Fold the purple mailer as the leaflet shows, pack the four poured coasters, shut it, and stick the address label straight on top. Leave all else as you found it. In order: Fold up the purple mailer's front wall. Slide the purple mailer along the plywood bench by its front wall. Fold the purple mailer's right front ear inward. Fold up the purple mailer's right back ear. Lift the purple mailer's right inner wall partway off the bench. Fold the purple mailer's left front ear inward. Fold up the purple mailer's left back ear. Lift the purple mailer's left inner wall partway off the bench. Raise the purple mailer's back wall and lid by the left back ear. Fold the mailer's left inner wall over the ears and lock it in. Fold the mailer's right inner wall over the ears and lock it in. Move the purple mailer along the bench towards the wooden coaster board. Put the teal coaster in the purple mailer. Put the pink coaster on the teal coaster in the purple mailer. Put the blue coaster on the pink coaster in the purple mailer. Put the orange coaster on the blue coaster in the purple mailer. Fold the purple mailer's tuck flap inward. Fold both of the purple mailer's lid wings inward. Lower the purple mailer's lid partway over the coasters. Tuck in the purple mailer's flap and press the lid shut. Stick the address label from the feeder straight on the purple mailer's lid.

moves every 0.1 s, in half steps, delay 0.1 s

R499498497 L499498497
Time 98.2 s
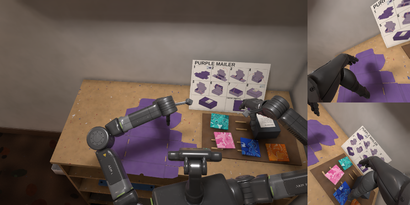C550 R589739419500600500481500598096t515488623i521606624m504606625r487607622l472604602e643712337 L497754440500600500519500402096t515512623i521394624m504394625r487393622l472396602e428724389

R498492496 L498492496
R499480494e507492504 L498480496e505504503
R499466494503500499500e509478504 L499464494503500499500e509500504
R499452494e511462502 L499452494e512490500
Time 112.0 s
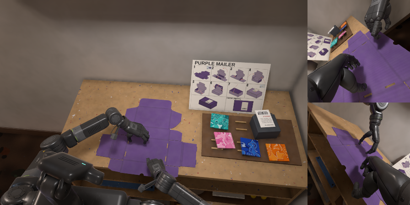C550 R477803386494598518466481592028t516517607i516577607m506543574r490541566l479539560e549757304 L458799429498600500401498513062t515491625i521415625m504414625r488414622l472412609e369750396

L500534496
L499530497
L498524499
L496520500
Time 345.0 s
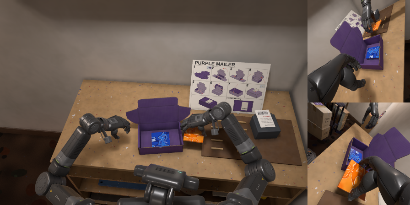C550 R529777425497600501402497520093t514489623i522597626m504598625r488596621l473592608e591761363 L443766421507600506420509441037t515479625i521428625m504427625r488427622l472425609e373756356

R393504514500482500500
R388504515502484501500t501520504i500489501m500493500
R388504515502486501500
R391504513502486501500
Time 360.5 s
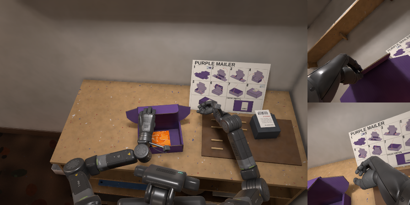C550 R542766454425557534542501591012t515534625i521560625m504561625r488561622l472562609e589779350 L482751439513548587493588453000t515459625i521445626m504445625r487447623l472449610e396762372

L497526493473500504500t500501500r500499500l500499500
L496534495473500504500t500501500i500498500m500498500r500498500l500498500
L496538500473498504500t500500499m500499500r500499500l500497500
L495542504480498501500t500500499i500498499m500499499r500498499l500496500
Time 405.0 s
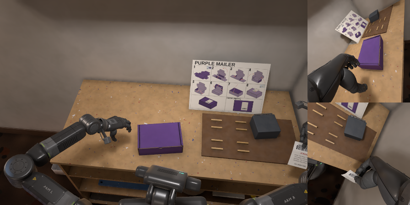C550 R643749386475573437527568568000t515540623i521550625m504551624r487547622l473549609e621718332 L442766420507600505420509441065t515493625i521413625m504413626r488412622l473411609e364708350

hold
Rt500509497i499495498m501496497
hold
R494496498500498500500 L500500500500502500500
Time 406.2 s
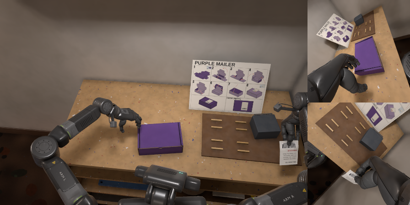C550 R627750391501573431499569573000t515539623i521550625m505551623r487547622l473549609e621719333 L453769432498600491405495469065t515493625i521413625m504413626r488412622l473411609e383711371

R435498513500460500500 L546510546486534510500
R432498513499460502500e490494522 L546510544489532510500
R432498513499460502500e489490524 L532506528491522506500
R433498511500460500500
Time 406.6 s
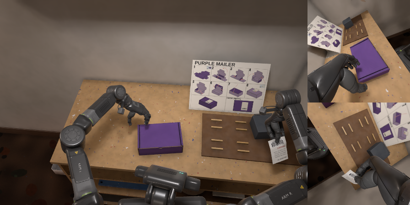C550 R615750395521572434479569569000t515539623i521550625m505551623r487547622l473549609e620718337 L463771441488598483401487493066t515493625i521413625m504413626r488412622l473411609e406715384

R433498511498460499500
R431498510498460499500
R433500511498460499500
R435500513498460499500
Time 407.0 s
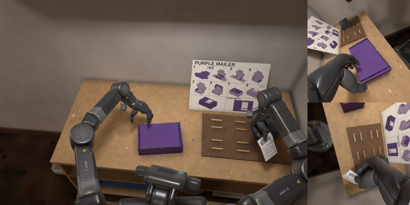C550 R602750398539571442461570560000t515539623i521550625m505551623r487547622l473549609e617717342 L464772442487597482401486497066t515493625i521413625m504413626r488412622l473411609e411716386

R437500512499460497500e481490533
R436500511499460497500e479478529 Le502500501
R436498511499460497500e477478533
R434498510497460498500e474478533
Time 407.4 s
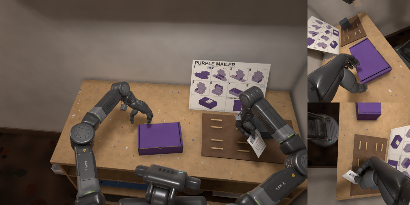C550 R590751402555570455447571546000t515539623i521550625m505551623r487547622l473549609e613715348 L465772443486597482401486497066t515493625i521413625m504413626r488412622l473411609e412716386

R436498511498460499500e471474534
R437500509498460499500e472480532
R437500509499460497500e472488532
R437498509499460497500e467488536
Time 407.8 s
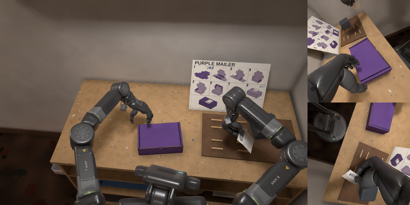C550 R578751405567569471437573528000t515539623i521550625m505551623r487547622l473549609e608710355 L464772443487597482401486497066t515493625i521413625m504413626r488412622l473411609e412716386

R437500509499460497500t501510497i500496499m500497499
R437500509499460497500
R439500510500460496500
R439500510500460496500i499494498m500495498
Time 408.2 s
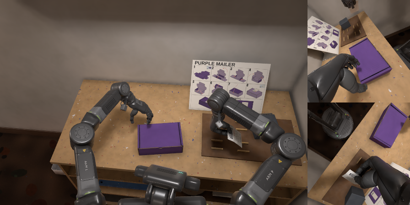C550 R566752408574567491434574509000t515540623i521551626m505551623r487547622l473549609e602709362 L464772443486597482401486497066t515493625i521413625m504413626r488412622l473411609e411716386

R440500509500460496500
R438500508502460497500
R440500509503460495500t501511496i499493498
R440500509503460495500
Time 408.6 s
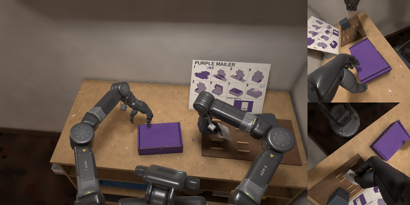C550 R554752411576564512436576491000t515539623i521551626m504550623r487547622l473549609e595708368 L464772443486597482401486497066t515493625i521413625m504413626r488412622l473411609e411716386

R441500510502458494500e463490524
R441500510500458496500e461488523
R441500510500460496500
R441500510502460497500
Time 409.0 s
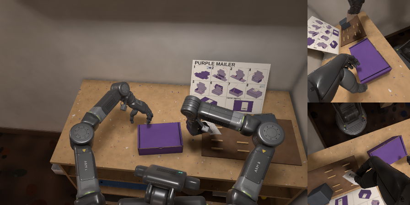C550 R542752415571561534444579474000t515539623i520551626m504550623r487547622l473549609e587706373 L464772443487597482401486497066t515493625i521413625m504413626r488412622l473411609e411716386

R443500511503460495500
R444500509505460496500
R444500509505460496500
R444500509507460497500
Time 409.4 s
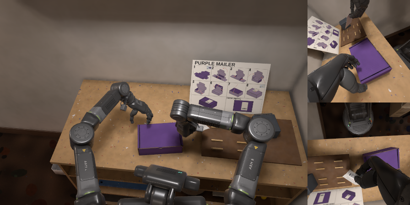C550 R530753418561558554456581462000t515539623i520551626m504550623r487547622l473549609e580706377 L464772443487597482401486497066t515493625i521413625m504413626r488412622l473411609e412716386

R444500509507460497500
R446500510507460497500
R446502510507460497500
R446502510507458497500
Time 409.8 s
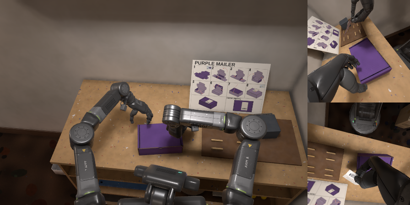C550 R518753421545554571470584455000t515539623i520551626m504550623r487547622l473549609e574706380 L464772443487597482401486497066t515493625i521413625m504413626r488412622l473411609e411716386

R447500511508460498500e477494506
R447500511508460498500e480496506
R446500513507460497500e480506509
R446502513506458499500e482520512
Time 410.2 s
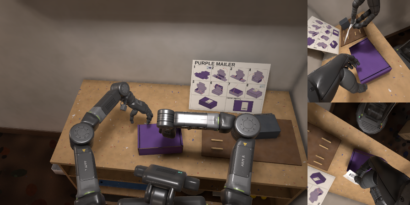C550 R506753425524550584485587453000t515539623i520551626m504550623r487547622l473549609e569705382 L464772443487597482401486497066t515493625i521413625m504413626r488412622l473411609e411716386

R451506513506462499500t500512496e482522510
R457520511507466497500
R472550506506478499500
R490584501
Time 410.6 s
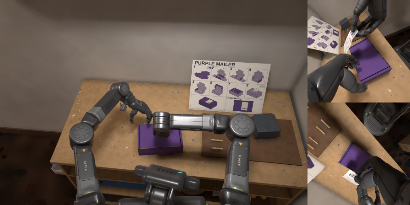C550 R495755428501546589499589454000t515539624i520551626m504550623r487547622l473549609e566709384 L464771443487597482401486497066t515493625i521413625m504413626r488412622l473411609e412715386

R499570497
hold
hold
hold
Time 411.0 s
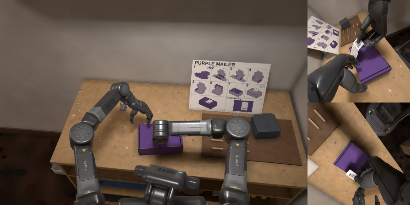C550 R493767428498545589501589455000t515540624i520551626m504550624r487547622l473549609e565716385 L464772443487597482401486497066t515493625i521413625m504413626r488412622l473411609e412716386

R501498498
hold
hold
R503500499 L502498497
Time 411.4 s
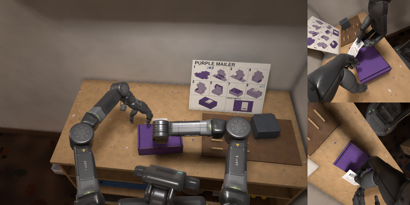C550 R493767428498545589501589455000t515540624i520551626m504550624r487547622l473549609e565716385 L464772443487597482401486497066t515493625i521413625m504413626r488412622l473411609e412716386

hold
hold
hold
R499508497500502500500 L503498499
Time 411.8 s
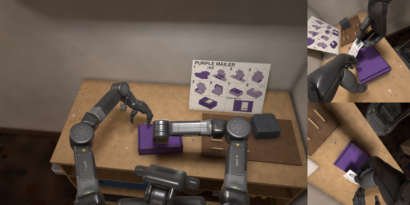C550 R494768429498545589501589455000t515540624i520551626m504550624r487547622l473549609e565716385 L464772443487597482401486497066t515493625i521413625m504413626r488412622l473411609e411715386

R499520497500506500500 L506498502
R498526496500508500500 L508498503
R498526496500508500500 L506498502
R499520494 L507498500
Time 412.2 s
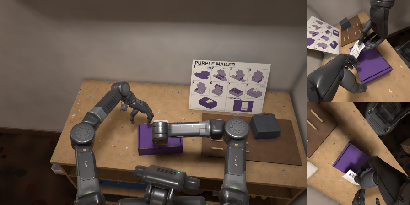C550 R493771428501545589499589455000t515540624i520551626m504550624r487547622l473549609e564718385 L465772443487597482401486497066t515493625i521413625m504413626r488412622l473411609e413716386

R500516493500502500500 L508500498
R501514491 L511500498
R501516491 L511502498
R501514491 L511500498
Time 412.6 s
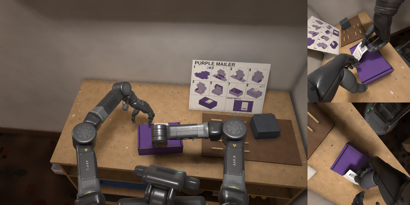C550 R493775427503545589498589455000t515540624i520551626m504550624r487547622l473549609e563720386 L466772444487597482401486497066t515493625i521413625m504413626r488412622l473411609e414716387

R502510489 L509500497
R502508489 L509500497
R502508489 L508500495
L507500497
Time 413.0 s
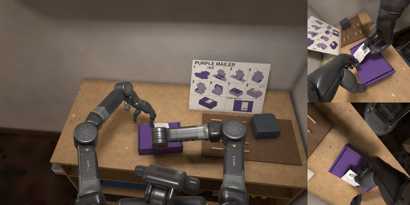C550 R493778426503545589498589455000t515540624i520551626m504550624r487547622l473549609e563722386 L468773443487597482401486497066t515493625i521413625m504413626r488412622l473411609e415717387

hold
hold
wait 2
R499498497
hold
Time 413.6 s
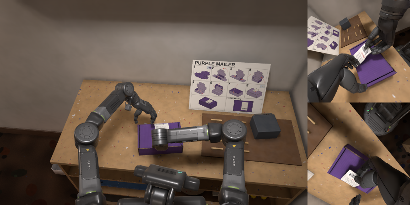C550 R493779425503545589498589455000t515540624i520551626m504550624r487547622l473549609e563722386 L469773443487597482401486497066t515493625i521413625m504413626r488412622l473411609e416717387

hold
R502496494 L520502494
R502496489 L541508491
R504498486 L557514489
R505498489 L554514490
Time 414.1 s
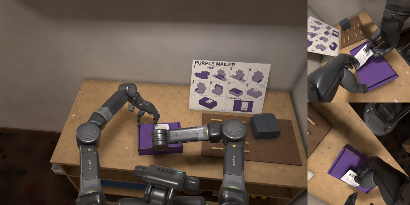C550 R493779424503545589498589455000t515540624i520551626m504550624r487547622l473549609e564722386 L474774443487597482401486497066t515493625i521413625m504413626r488412622l473411609e418717387

R503498492 L539516492
L524516492
L515520491
L513520491
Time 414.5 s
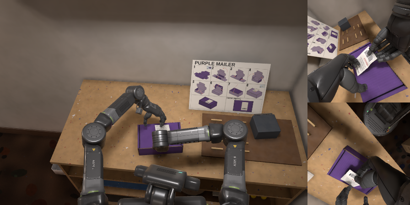C550 R494779423503545589498589455000t515540624i520551626m504550624r487547622l473549609e564722386 L482778441486597482401486497066t515493625i521413625m504413626r488412622l473411609e422720388

L509520494
L505518496
L500518496
L499518497
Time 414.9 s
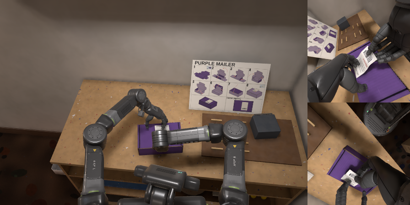C550 R494779423503545589498589455000t515540624i520551626m504550624r487547622l473549609e564722386 L483782440486597482401486497066t515493625i521413625m504413626r488412622l473411609e423722389

L499520497
L499524497e504508500
Re497492501
L495518497
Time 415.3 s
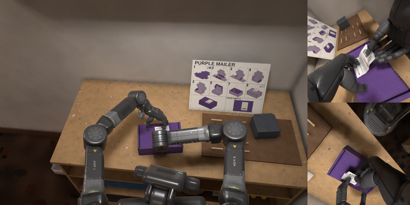C550 R494779423503546589498589454000t515539624i520550626m504551624r487547622l473549609e564722386 L484785440488598482401487497064t515493625i521413625m505415624r488413622l473411609e423724389

Lm499496501
Lm498496502
Lm498495502r499498500
Rt500506498i500497499m500497499
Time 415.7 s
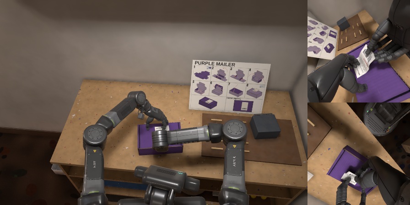C550 R494779423503546589498589454000t515539624i520550626m504551624r487547622l473549609e564721386 L484785440489598483401488497064t515493625i521413625m505415624r488413621l473411609e422723389

Rt500499500i500499500m500499500 Lm498494502
Ri500501500m500501500r500501500l500501500 Lr499497500
Rt500499500i500502500m500502499r500502500l500502500 Lm498493503
Rt500499500i500504501r500503500l500503500 Lm497493503
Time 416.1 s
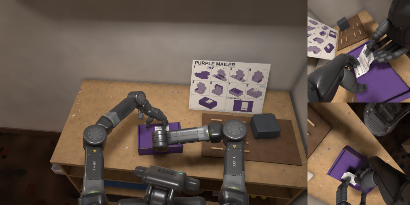C550 R494779423503546589498589454000t514537624i520551626m504553625r487547622l473550609e564721386 L484785440489598483401488497065t515493625i521413625m505415624r488413621l473411609e422723389

Rt500498500m500503500r500504500l500504500 Lr499497501
Rt500493500i500508499m500507501r500508500l500510500 Lm497492502r500498501
Rt501495500i500515499r500508500l500510500
Rt501498500i501516498r500509500 Lm498491502
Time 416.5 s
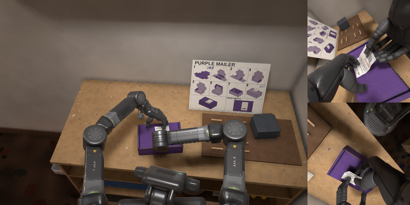C550 R494779423503545589498589455012t515532624i520559626m504559624r487556622l473559609e564721386 L484785440489598483401488497065t515493625i521413625m504415625r487411622l473411609e422723389

Ri501507499m500503501r500506500l500504500
Ri500498500 Lr500499500
Ri500494500 Lm497490502
R500500496l500501500 Lr501500500
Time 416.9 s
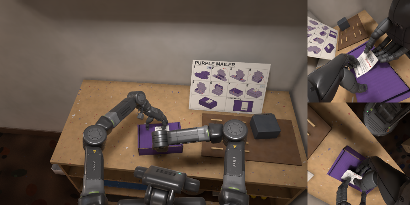C550 R494778423503545589498589455016t515532624i521565625m504561625r487562622l473563609e564721386 L484785440489598483401489497065t515493625i521413625m504414625r487411622l473411609e422723389

R502500489i500497500
R501502484 Lm497489502
R500502481
R500500478i500499500
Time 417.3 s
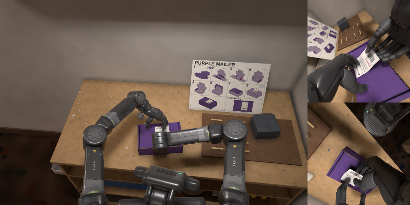C550 R494779421503545589498589455016t515532624i521562625m504563626r487562622l473564609e564721386 L483785440489598483401489497065t515493625i521413625m504414625r488411622l473411609e422723389

R501498477i500498500 Lm497488502r500501500
R501498472m500497498
R500498471i500497499
R511496472i500496499m500495497 Lm497487502
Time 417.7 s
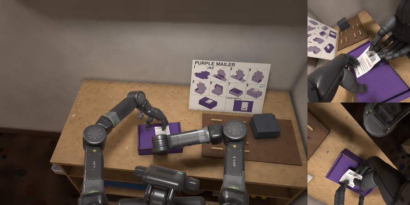C550 R494780418503545589498589455016t515532624i521563626m504564627r487562622l473564609e564722386 L484785440489598482401489497065t515493625i521413625m504414625r488412622l473411609e422723389

R528490471
R544484476494502501500i500501500
R549480494490506501500m500500501
R547478504483512501500m500501501
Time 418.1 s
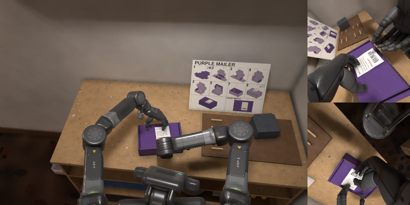C550 R500778413504547588498588453013t515532624i521561625m504560624r487562622l473564609e569721384 L483785440489598483401489497066t515493625i521413625m503411625r488412622l473411609e422723389

R544474509475518503500
R542470513471522505500 L497520498498500506500
R542468515471524505500
R543472514472524506500 Lm498490502
